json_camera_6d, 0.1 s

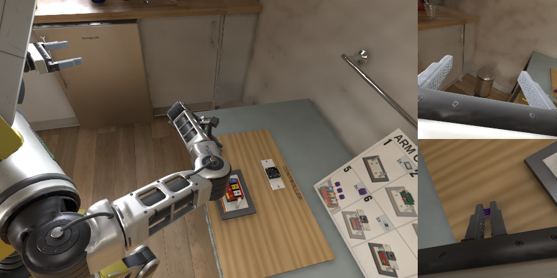R 36 33 889, 61 54 58, -6 76 -64, 11. L -469 -295 835, 75 -37 55, 64 63 -44, 110. Base. Camera 726, 5 -64 -76
{"right": {"position": [0.036, 0.033, 0.889], "rotation": [0.788, -0.357, -0.502, -0.065, 0.763, -0.643], "gripper": 0.011}, "left": {"position": [-0.469, -0.295, 0.835], "rotation": [0.182, -0.682, -0.709, 0.638, 0.630, -0.442], "gripper": 0.110}, "base": [0.000, 0.000, 0.000]}

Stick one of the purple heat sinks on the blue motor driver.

{"right": {"position": [0.036, 0.032, 0.888], "rotation": [0.788, -0.360, -0.500, -0.060, 0.763, -0.644], "gripper": 0.000}, "left": {"position": [-0.469, -0.295, 0.835], "rotation": [0.182, -0.682, -0.709, 0.638, 0.630, -0.443], "gripper": 0.110}, "base": [0.000, 0.000, 0.000]}
